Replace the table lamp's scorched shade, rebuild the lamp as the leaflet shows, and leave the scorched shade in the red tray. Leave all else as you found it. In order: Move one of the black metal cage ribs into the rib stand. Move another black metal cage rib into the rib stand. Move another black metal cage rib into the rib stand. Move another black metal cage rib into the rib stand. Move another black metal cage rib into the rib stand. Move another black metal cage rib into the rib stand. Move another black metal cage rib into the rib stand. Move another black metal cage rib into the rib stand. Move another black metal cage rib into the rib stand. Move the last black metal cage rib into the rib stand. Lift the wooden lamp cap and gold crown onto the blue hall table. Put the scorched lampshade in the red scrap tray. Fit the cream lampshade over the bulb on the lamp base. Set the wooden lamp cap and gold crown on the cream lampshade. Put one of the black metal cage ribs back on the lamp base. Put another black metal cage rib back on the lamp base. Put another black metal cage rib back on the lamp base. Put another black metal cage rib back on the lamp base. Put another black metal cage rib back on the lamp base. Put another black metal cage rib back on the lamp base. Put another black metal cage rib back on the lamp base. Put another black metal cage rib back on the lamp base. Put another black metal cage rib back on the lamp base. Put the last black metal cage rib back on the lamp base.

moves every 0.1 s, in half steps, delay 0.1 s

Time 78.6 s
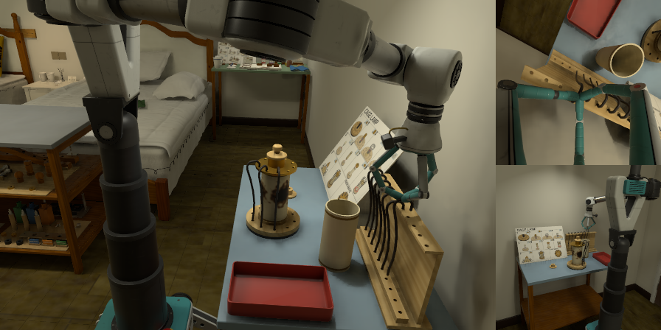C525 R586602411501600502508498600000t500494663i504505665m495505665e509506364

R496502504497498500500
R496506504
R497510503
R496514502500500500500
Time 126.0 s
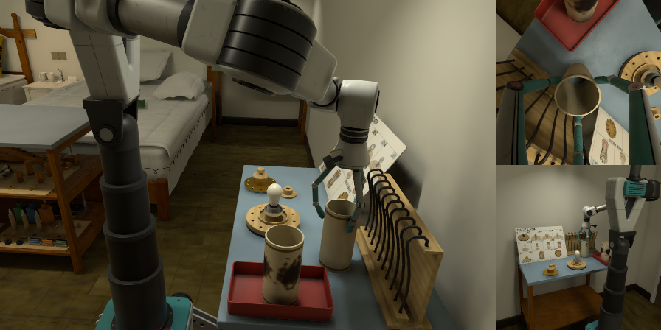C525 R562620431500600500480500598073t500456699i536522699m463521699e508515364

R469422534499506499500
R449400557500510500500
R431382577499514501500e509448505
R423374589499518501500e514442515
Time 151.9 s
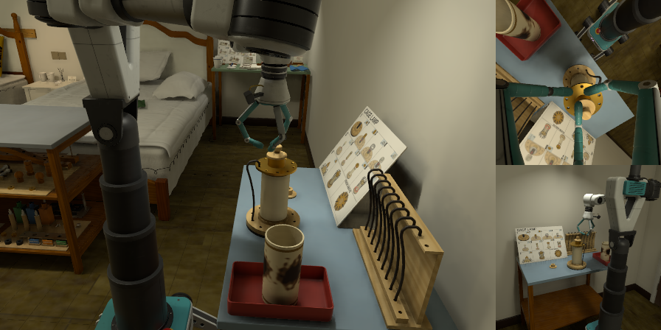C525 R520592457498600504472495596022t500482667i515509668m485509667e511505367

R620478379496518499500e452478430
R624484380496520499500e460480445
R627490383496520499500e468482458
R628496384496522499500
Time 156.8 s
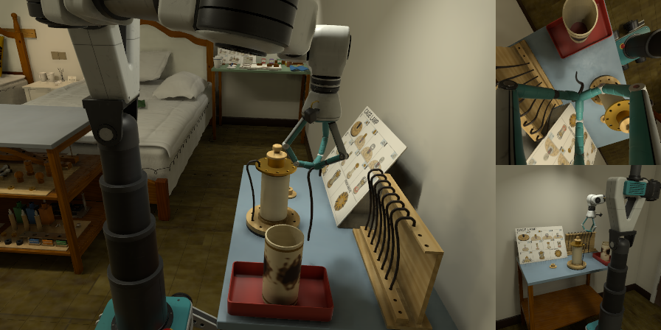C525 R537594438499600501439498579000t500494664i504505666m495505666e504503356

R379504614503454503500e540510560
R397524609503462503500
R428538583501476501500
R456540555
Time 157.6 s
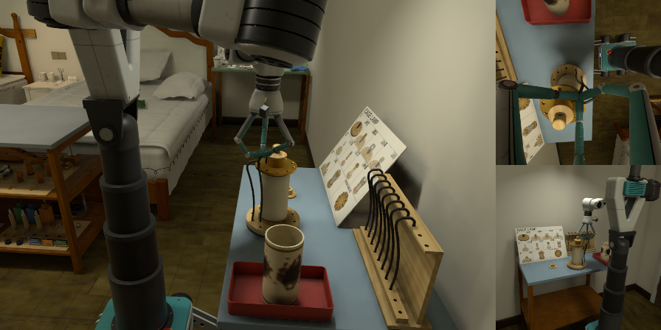C525 R514601461497600502419497559000t500494664i504505666m495505666e513510371

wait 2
R497498503
hold
R499498504499500499500
R502500504496500499500
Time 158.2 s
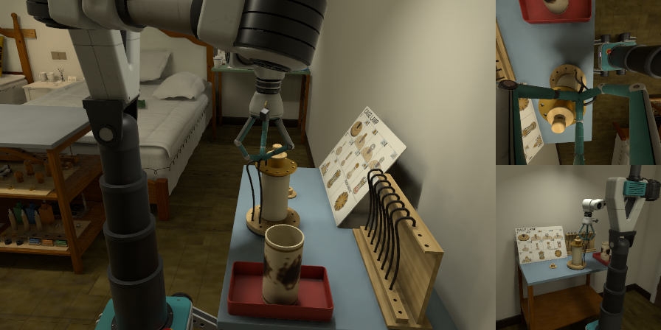C525 R514602461497600502419496559000t500494664i504505666m495505666e512510371

R502504504
R502508504496500499500
R500512503
R499516501
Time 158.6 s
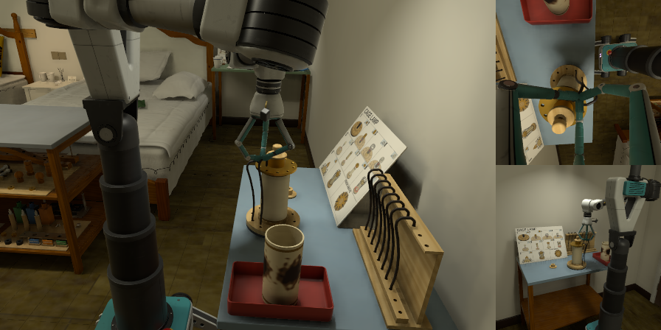C525 R515603461497600500419498559000t500494664i504505666m495505666e513510373

R499518501
R499518501
R497514503
hold
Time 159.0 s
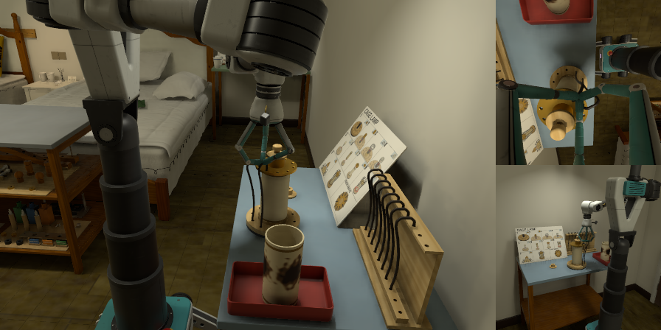C525 R515606461497600500419498559000t500494664i504505666m495505666e513512373

R497502503
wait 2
Rt500516489i480485483m520486483
Rt500506496i492492492m509492492
Rt500493502i506500499m495500499
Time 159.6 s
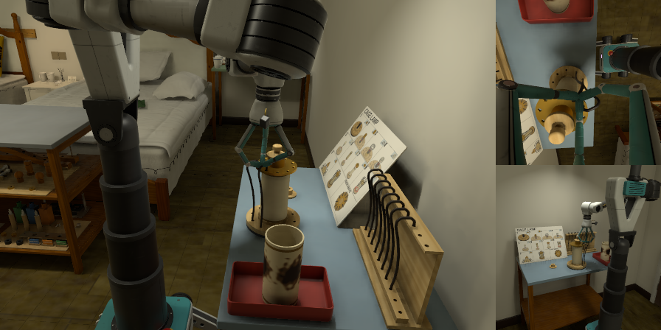C525 R515607461497600500419498559000t500494664i504505666m495505666e513513373

Rt500489504i511504502m490504502
Rt500488505i512505502m490504502
Rt500493503i507504502
Rt500499500i502501500
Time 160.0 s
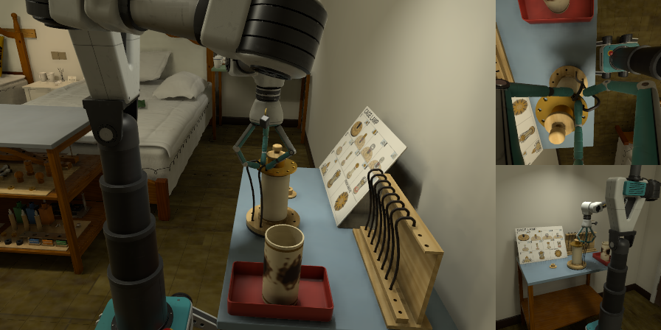C525 R515607461497600500419498559023t500481668i515509668m485508667e513513373

hold
R500486500
R501466496500502500500t500501500
R516446476500508500500
R538434446500520500500
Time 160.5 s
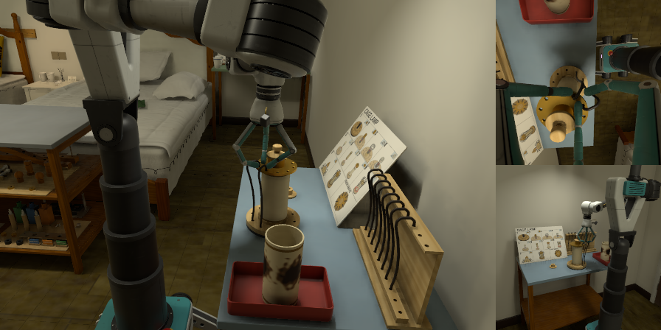C525 R515604461497600500419498559022t500483668i515509667m485509667e513510371

R569434417499532499500
R596440398499542499500e455450419
R615452396499550499500
R628462400499556499500
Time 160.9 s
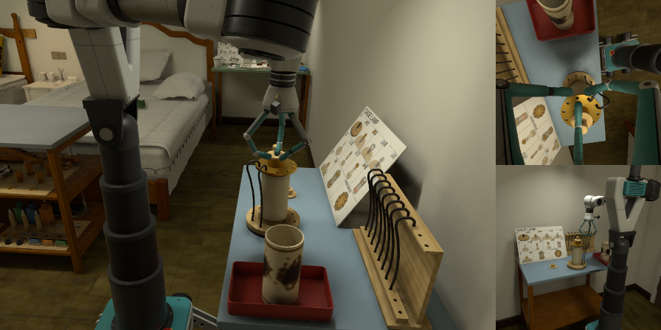C525 R527594447498600500431499573022t500483668i515509667m485509667e506503359

R635472403499558499500
R638480403497560497500
R639490405497560497500e489496488
R638500403498560496500e500500497
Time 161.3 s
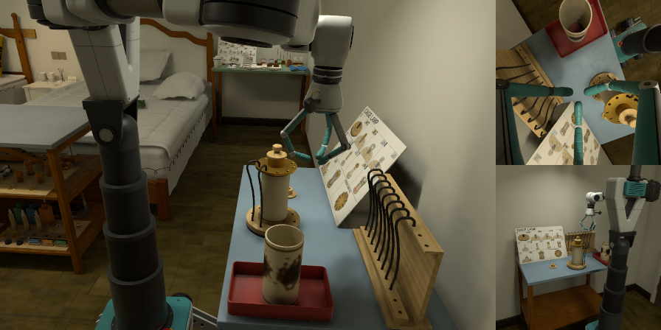C525 R549590431498600500459499591022t500483668i515509667m485509667e503501354

R636510402498558496500
R631524399498554496500
R622528403498548496500
R608538409500538497500
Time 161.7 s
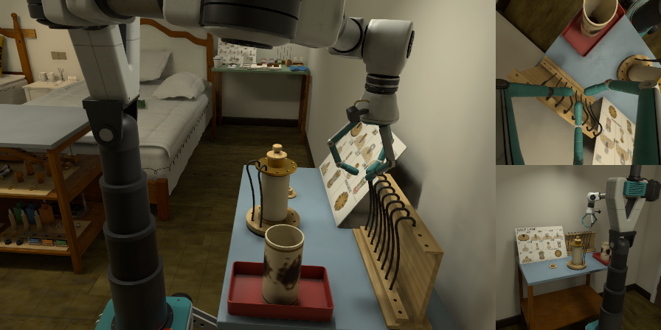C525 R569592417499600500486499599022t500483668i515509667m485509667e504502356

R581542430499524499500e516524527
R550542453e513520522
R522536479497504497500
R507528493
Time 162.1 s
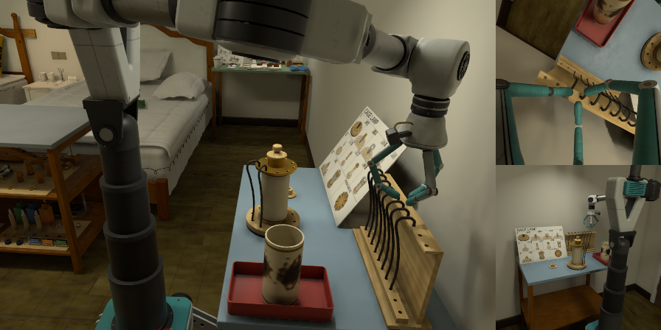C525 R585599403499600501504499600022t500483668i515509667m485509667e507506361

R500518500
hold
hold
hold
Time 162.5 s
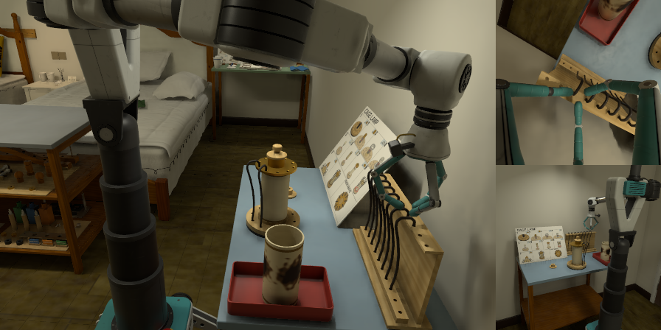C525 R586603403500600500504500600022t500483668i515509667m485509667e507507361

hold
hold
R494510500500502500500
R493522499
R493526499
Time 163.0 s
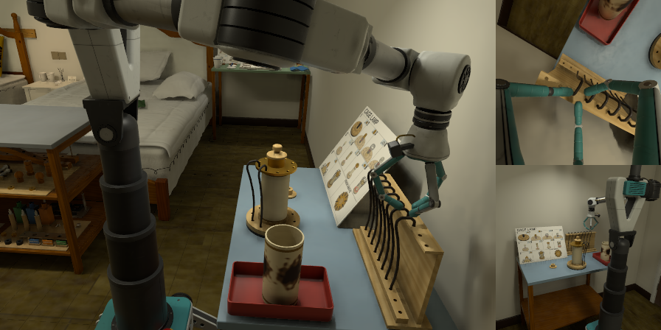C525 R586604403500600500505500600022t500483668i515509667m485509667e507508361

R496520499t500503500i498499500m502499500
Rt500505500i496497500m504498500
R497504503t500505500m504498500
Rt500505500i496497500m504498500
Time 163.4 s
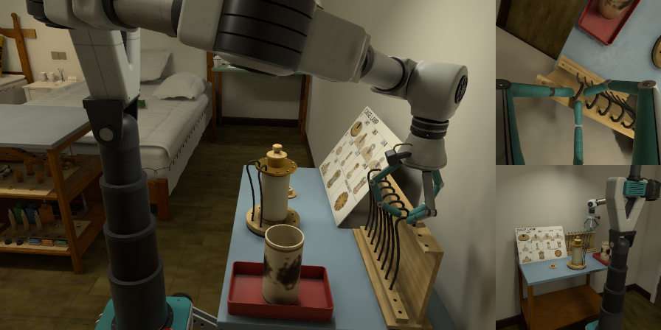C525 R585607402500600500505500600015t500487668i513507667m488507667e507510361

Rt500505500i496498500m504498500
Rt500502500i496498500m504497500
Rt500504497i496497497m504497497
Rt500513491i486491490m514491490
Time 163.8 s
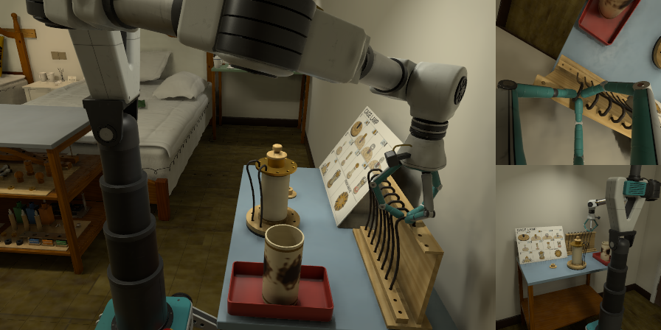C525 R586607402500600500505500600008t500490668i508505668m492506668e507510361

Rt500521484i479487483m521487483
Rt500522483i477485481m522485482
R499494501t500519488i478485482
R499478501t500519488m522484482
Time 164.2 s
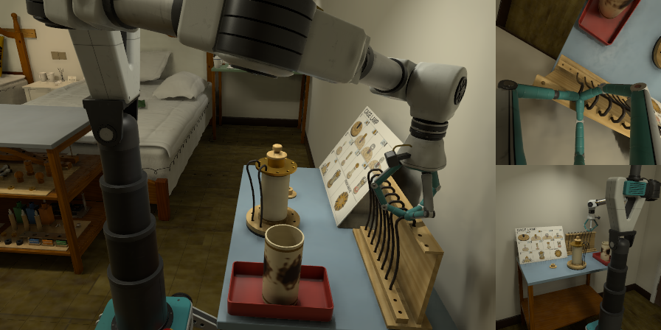C525 R586607402500600500505500600000t500495663i504505665m496506665e507510361

R492462506500498500500i478484482
R466452529500484500500
R435452554500466500500
R403458585500440500500e485476475
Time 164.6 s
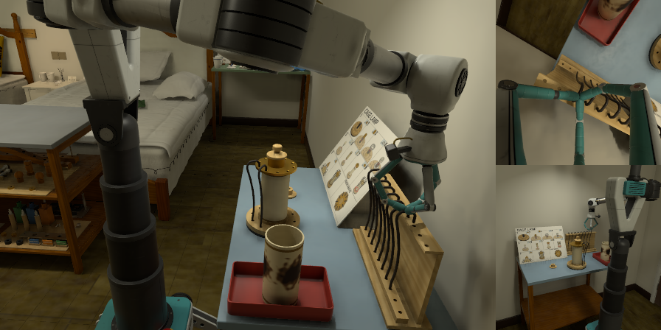C525 R584603403500600500503500600000t500495663i504505665m496505665e506508360

R381464606500418503500e489478482
R368472618499398504500e494478489
R364476622500388506500e503486503
R365476621500382506500e508486510
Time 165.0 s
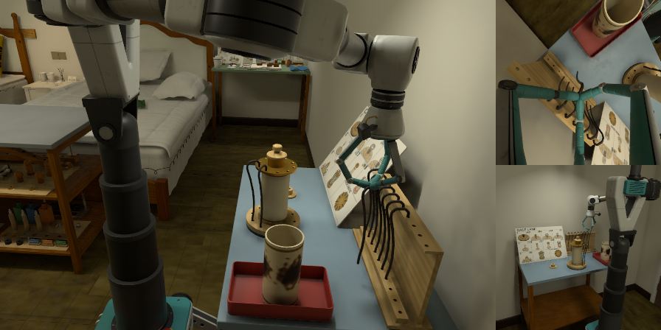C525 R565597421500600499456500590000t500494663i504505665m496505665e504503356

R365476621503380505500e515488522
R364480622503382505500e523492534
R366484622503388505500e529494545
R376500617502404504500
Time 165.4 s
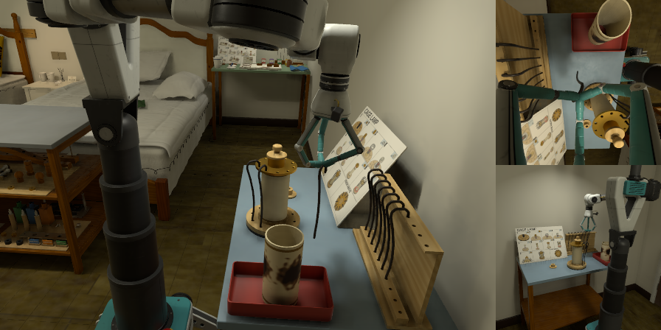C525 R542594440498600499409498542000t500494663i504505665m496505665e508501361

R390520605502424504500
R421536577502452504500
R451542545
R478538518501492501500
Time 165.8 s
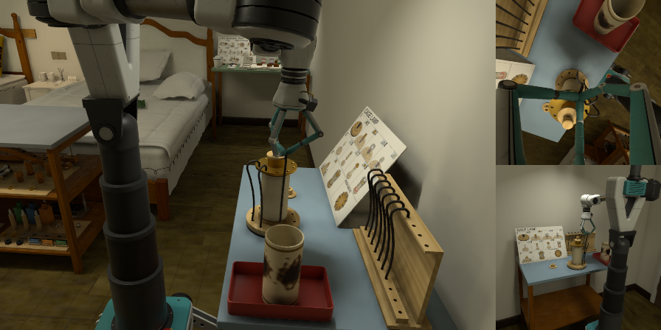C525 R526597456496600498400496502000t500494663i504505665m496505665e513505370

R490530505
hold
R499506501
hold
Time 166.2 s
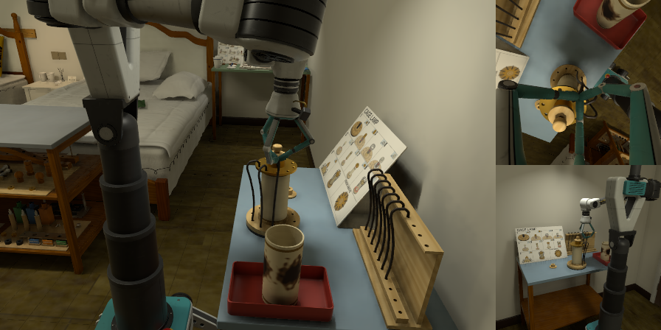C525 R524602457496600499400496500000t500494663i504505665m496505665e513507371

hold
hold
R497500503501500496500
R497500503504500493500
R497502503
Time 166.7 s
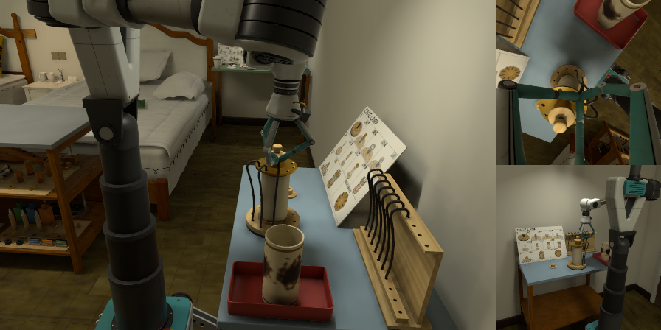C525 R524602457497600499400497500000t500494663i504505665m496505665e513507371

hold
R499506501
R499510501
R499514501
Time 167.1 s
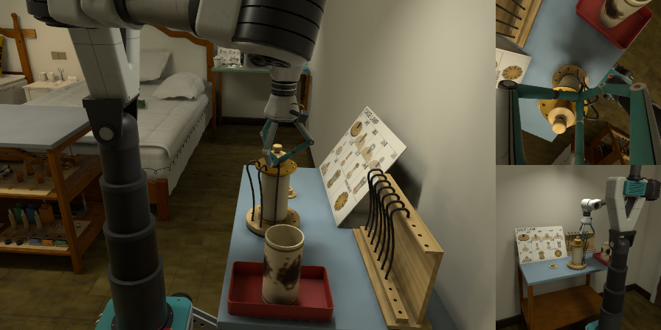C525 R524603457499600501400499500000t500494663i504505665m496505665e512509370

R497516503
R497516503
R497516503
hold
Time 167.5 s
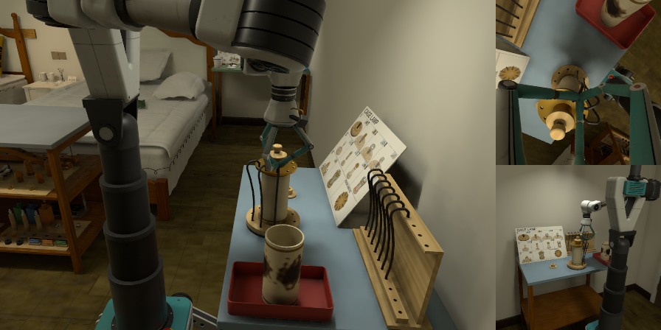C525 R524606457499600501400499500000t500494663i504505665m496505665e512510370

hold
hold
R497500503
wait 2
R499498501t500517489i480486484m519486484
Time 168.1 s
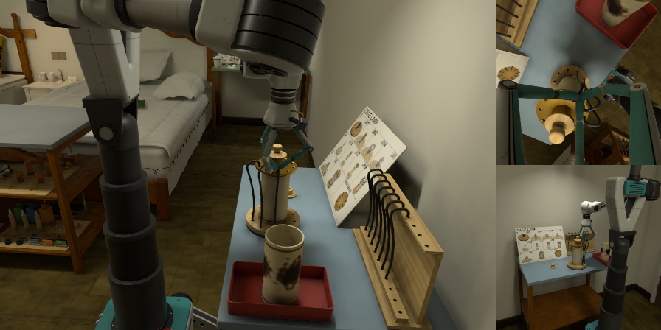C525 R524607457499600501400499500000t500494663i504505665m496505665e512511370

Rt500506497i492492493m508492493
Rt500493502i505500500m494500500
Rt500489504i511504502m489503502
Rt500488504i511504502
Rt500493503m493504502
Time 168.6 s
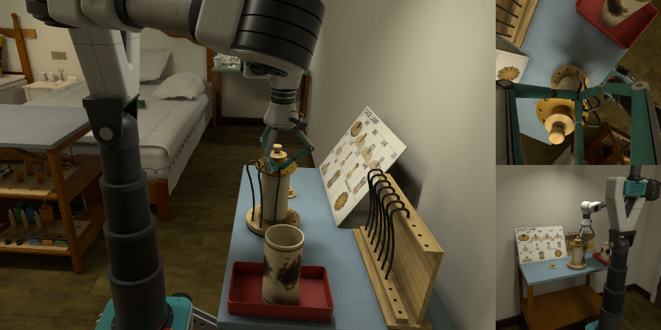C525 R524607457499600501400499500015t500485666i512507666m488507666e512511370

Rt500499501i502501501m498501501
Rt500501500
R503490500499502499500
R511474494499504499500
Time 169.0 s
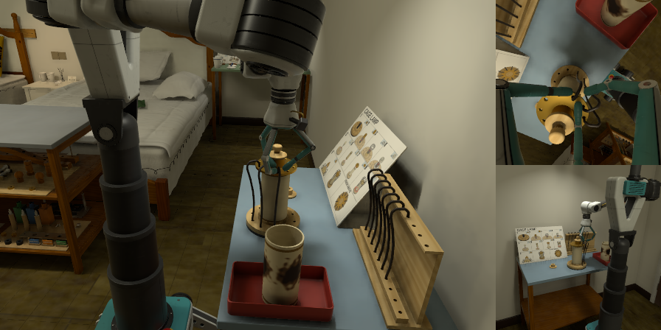C525 R524607457499600501400499500023t500482668i516509668m485509668e512511370

R534462474499518499500
R565456451500540500500e481468459
R597460425500566500500e475470450
R617462412500588500500e473474452
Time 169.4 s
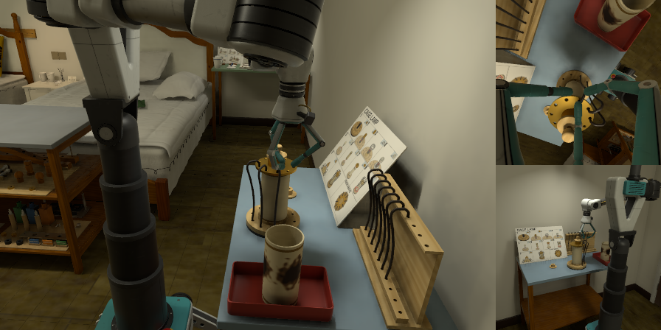C525 R534601451500600501402500518023t500482668i516509668m485508668e510506365

R625468405500602500500e477480460
R625468405499608499500e481486470
R624474404497612500500e488492481
R625476405499612499500e492496488
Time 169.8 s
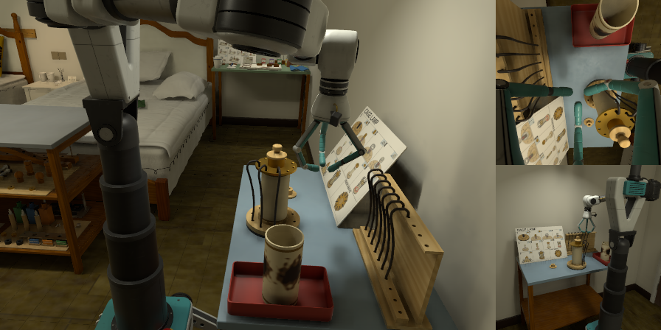C525 R554596435499600501429499570023t500482668i516509668m485508668e506504359

R627480404499612499500e501498501
R631484402499606499500e508500512
R623496408499594499500
R608518419499574499500
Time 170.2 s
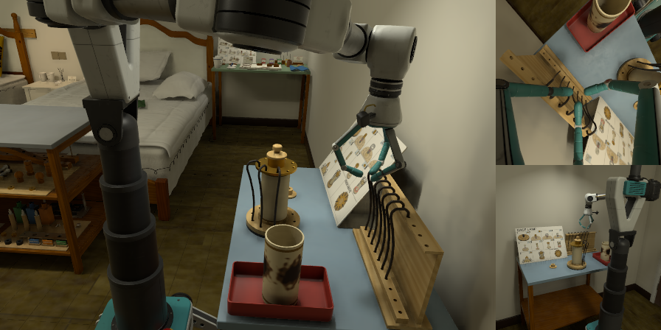C525 R576593419499600501482499598023t500482668i516509668m485508668e507503361

R578536441499550499500
R545542465
R519538485
R504530498
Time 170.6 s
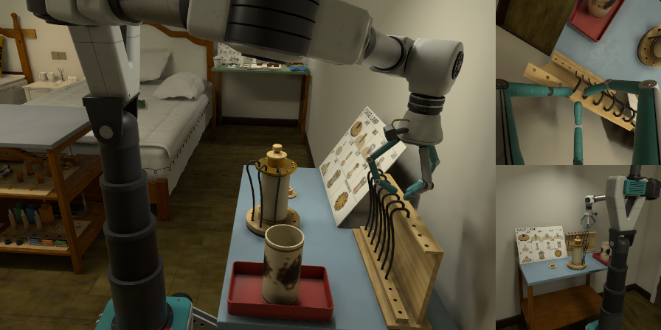C525 R586599411499600500504500600023t500482668i516509668m485508668e509506364

R499518501
hold
hold
hold
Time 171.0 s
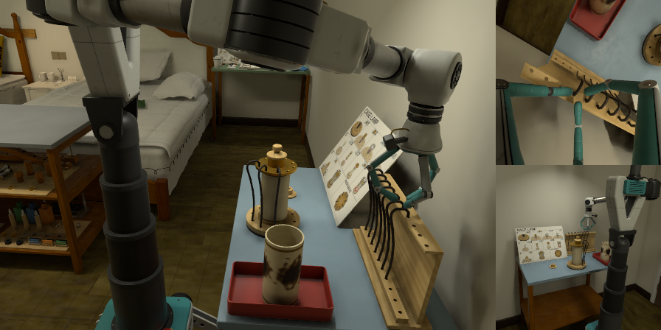C525 R587603411500600500504500600023t500482668i516509668m485508668e509509365

R497498503
hold
R497500503
R496510502
R495520503
R495524503
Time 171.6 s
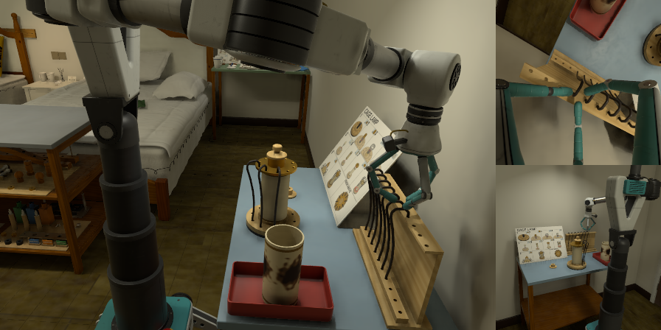C525 R586604411500600500504500600023t500482668i516509668m485508668e509510365

R496520504t500503500i497498500m503499500
Rt500505500i495497500m505498500
Rt500505500m505498500
Rt500505500i495497500m504497500
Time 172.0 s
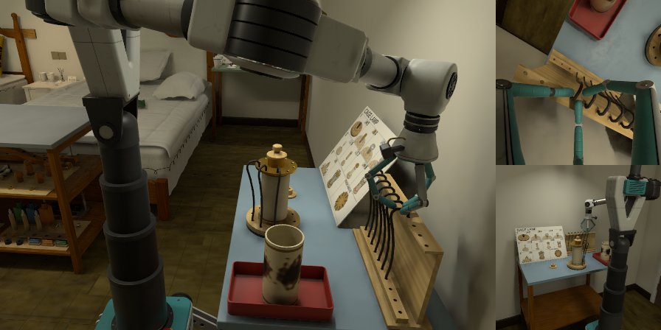C525 R586607411500600500504500600013t500487668i511506668m489507668e509511366

Rt500505500i495497500m504497500
Rt500502500i495497500m504497500
Rt500504497i495497497m505497497
Rt500513490i486491489m514492489
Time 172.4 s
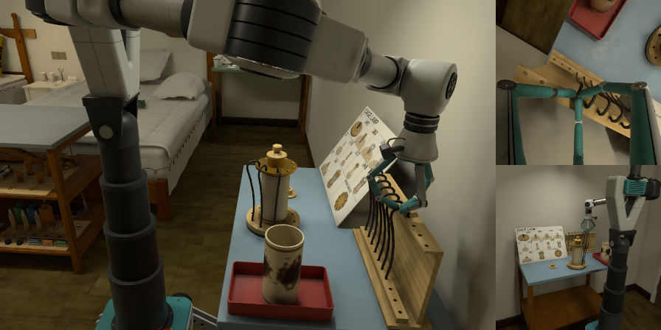C525 R586607411500600500504500600005t500489668i506504668m493505668e509511366

Rt500521484i478487481m522487482
Rt500522483i477485480m523486481
R497494500t500518488i479485482m522486482
R497478500t500518488i478485481m522485482
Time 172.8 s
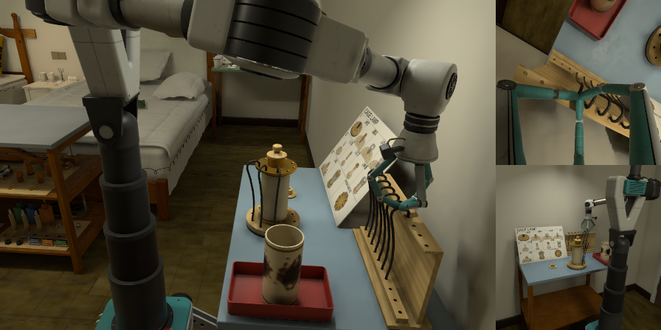C525 R586607411500600500504500600000t500494663i504505666m495505665e509511366

R493462505500494500500
R472450528500474500500
R445448555500450500500
R422454578499420501500e494472486
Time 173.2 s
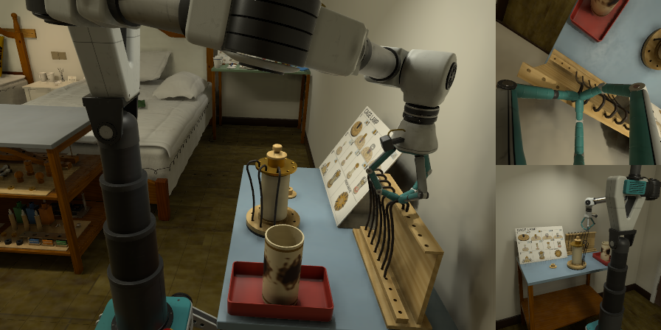C525 R583601414500600500493500600000t500494663i504505666m495505665e508508363

R410462588499398501500e497476492
R407470589499384501500e501482499
R410476586500380503500e504488504
R414480581499378504500e506490508
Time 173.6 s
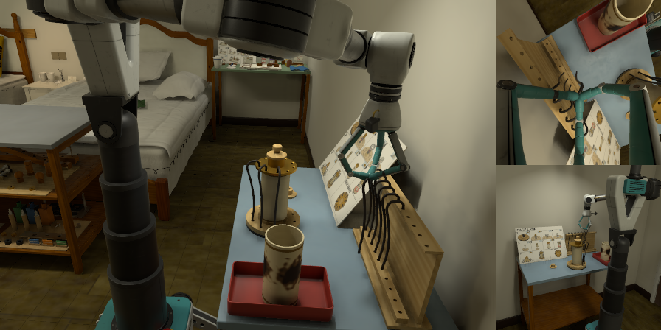C525 R568596428500600499437501577000t500494663i504505666m495505665e508505362

R415482580499378504500e509490514
R417484581500378503500e512488519
R415486582502378504500e514490523
R410490586502378504500e516494527
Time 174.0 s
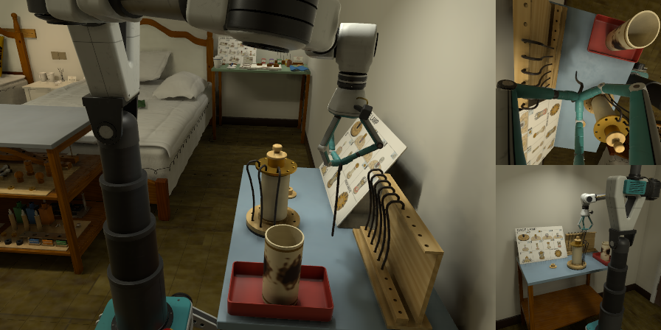C525 R555593441499600498402499519000t500494663i504505666m495505665e510502365

R406496587500380506500e517500532
R404508589502386504500e521504540
R407522586502400504500
R430534566502432504500
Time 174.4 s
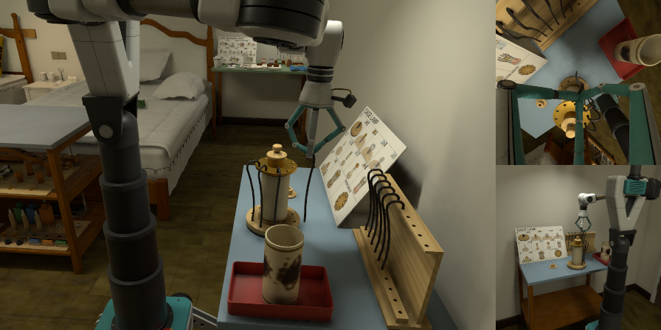C525 R540594455498600498411497455000t500494663i504505666m495505665e513503372

R457542542500464503500
R480538520
R492530509
hold
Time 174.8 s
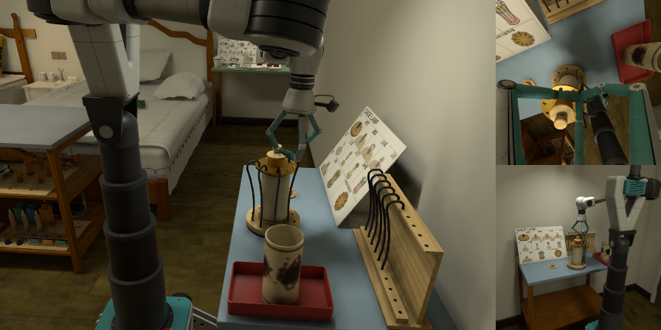C525 R534601460497600497419496441000t500494663i504505666m495505665e515506376

R497506500501500499500
R499500501
hold
hold
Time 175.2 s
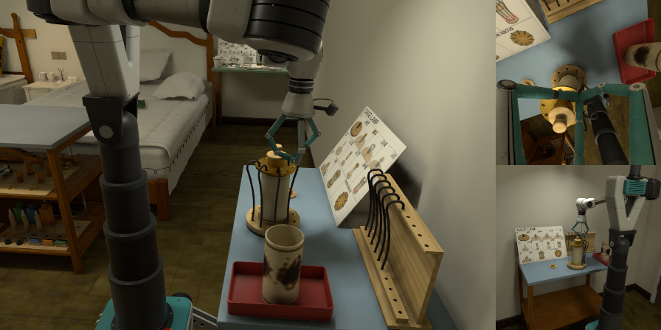C525 R534602460498600498419497441000t500494663i504505666m495505665e515507376

R497500500
R497502500501498499500
R496508499
R496510502
R497514503
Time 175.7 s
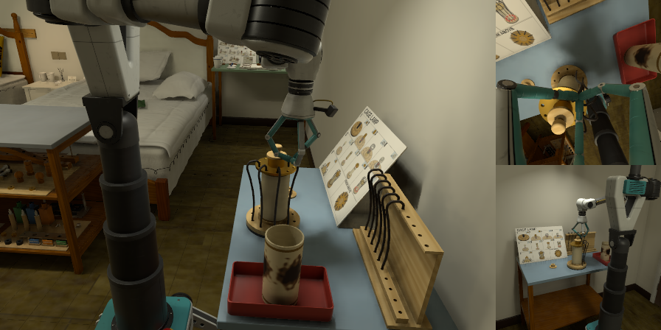C525 R534603460498600498420497441000t500494663i504505666m495505665e514508375

R499516504
R497518503
R497516503
R499510501
